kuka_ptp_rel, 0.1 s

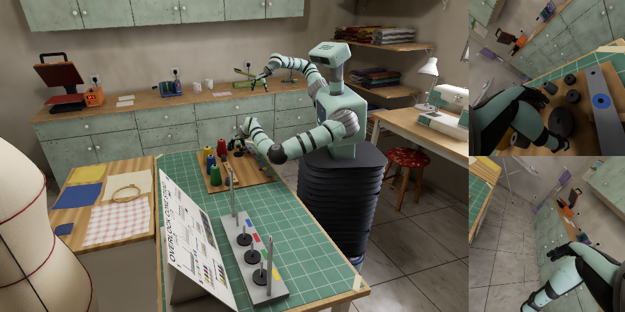R joints 140 116 -107 128 -130 103 -150, 400 -400 1141, 0 0 -100, 91 -42 0, 81, tips 13 -10 103, 18 89 104, 3 90 105. L joints 72 28 -59 93 69 -82 65, 538 -38 903, 0 0 -100, -83 56 0, 66, tips 13 0 105, 20 -79 105, 5 -78 105. Torso joints 230. Base. Camera 488 1316 1607, 5 -88 -48, -100 -3 -4

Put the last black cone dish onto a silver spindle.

L: PTP_REL {A1 -0.57, A2 -0.27, A3 -0.30, A4 -0.41, A5 -0.89, A6 0.75, A7 -0.32}
L: GRIP(66.0)
